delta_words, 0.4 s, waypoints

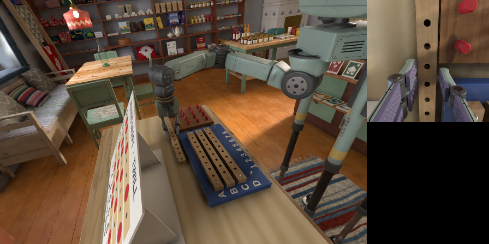R -96 430 603, 0 100 0, 96 0 27, 31. Base. Camera 472, -6 54 84, 99 11 0

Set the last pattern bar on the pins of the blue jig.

R right 0 tipaway 0 close 18 B500500500
